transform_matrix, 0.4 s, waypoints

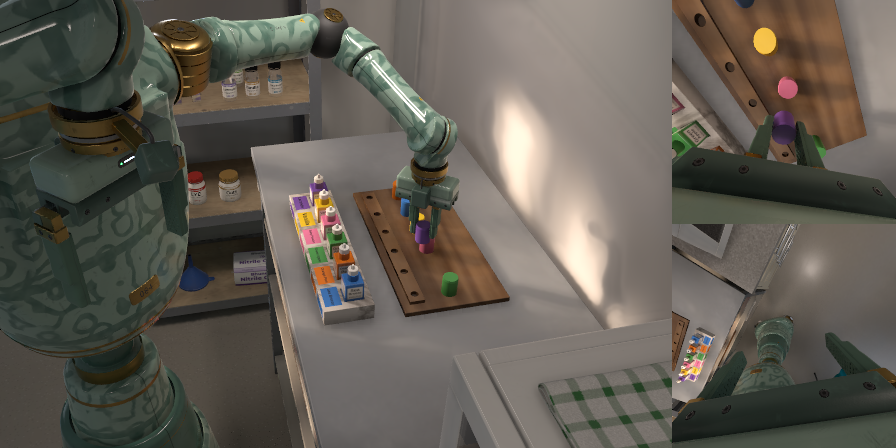R 408 -202 500, 0 0 -100, 0 -100 0, 110. L 395 490 93, 1 0 -100, 100 10 1, 29. Base. Camera 822 -502 879, -44 68 -59, 84 54 0
right matrix: 1.000 0.000 -0.002 0.408 0.000 -1.000 0.000 -0.202 -0.002 0.000 -1.000 0.500; gripper: 0.110
left matrix: -0.095 0.995 0.009 0.395 0.995 0.095 -0.003 0.490 -0.004 0.009 -1.000 0.093; gripper: 0.029
base: 0.000 0.000 0.000

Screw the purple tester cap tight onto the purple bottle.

right matrix: 1.000 0.000 -0.001 0.408 0.000 -1.000 0.000 -0.202 -0.001 0.000 -1.000 0.500
left matrix: -0.427 0.904 0.006 0.253 0.904 0.427 -0.012 0.513 -0.014 0.000 -1.000 0.147; gripper: 0.024
